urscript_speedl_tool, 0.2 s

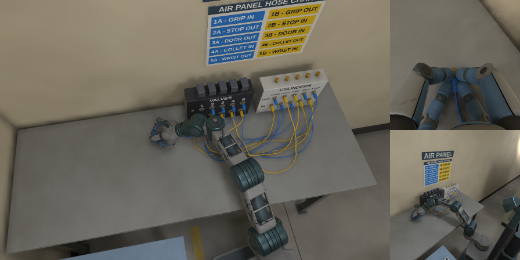R -171 1200 579, -72 68 14, 61 52 60, 15, tips 0 -15 157, 15 0 158, 0 18 158, -18 0 159. Base. Camera 1226, 0 89 45, 100 -1 0

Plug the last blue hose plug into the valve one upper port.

speedl(in_tool([0.006, -0.005, -0.008, 0.00, 0.00, 0.00]), a=5)
rq_move(255)
set_thumb([0.000, 0.000, 0.000])
set_index([0.000, 0.000, 0.000])
set_middle([0.000, -0.008, -0.005])
set_ring([0.005, 0.000, -0.002])
set_base([0.000, 0.000, 0.00])
